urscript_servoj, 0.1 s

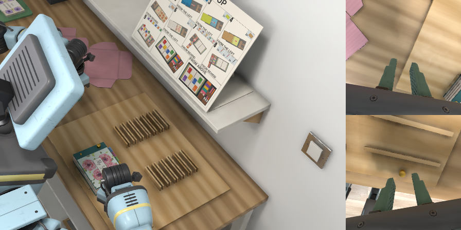R joints 118 60 -88 138 -92 91 51, 363 -233 58, 1 0 -100, 44 -90 1, 32. L joints 122 55 -82 112 93 -97 -115, 479 265 110, 0 1 -100, 13 -99 -1, 26. Torso joints 342. Base. Camera -64 -922 1380, 45 53 -72, 82 -57 10
servoj([2.0669, 1.0509, -1.5365, 2.4082, -1.6103, 1.5823, 0.8968]) # right
rq_move(181) # right
servoj([2.1281, 0.9532, -1.4390, 1.9613, 1.6219, -1.7014, -2.0033]) # left
rq_move(195) # left
set_torso([0.342])
set_base([0.000, 0.000, 0.0000])

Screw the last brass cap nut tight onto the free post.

servoj([2.0497, 1.0478, -1.5448, 2.4063, -1.6311, 1.5715, 0.8983]) # right
set_base([0.000, 0.000, 0.0001])
